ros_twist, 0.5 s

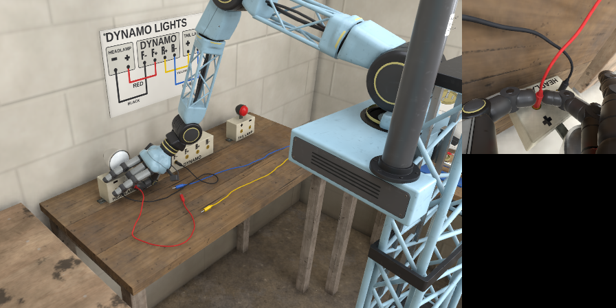R 726 360 882, 26 65 -72, -27 76 59, 5, tips 0 -16 155, 30 100 174, 0 12 158, -30 100 174. Base. Camera -368 865 1692, 66 -56 -50, -64 -77 3

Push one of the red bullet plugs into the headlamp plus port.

twist: {linear: {x: -0.020, y: -0.003, z: 0.000}, angular: {x: 0.00, y: 0.00, z: 0.00}}
gripper: {position: 0.000}
thumb: {thumb_x: 0.000, thumb_y: 0.000, thumb_z: 0.000}
index: {index_x: 0.000, index_y: -0.004, index_z: 0.001}
middle: {middle_x: 0.000, middle_y: 0.000, middle_z: 0.000}
ring: {ring_x: 0.000, ring_y: -0.006, ring_z: 0.001}
cmd_vel: {linear: {x: 0.001, y: 0.000}, angular: {z: -0.002}}
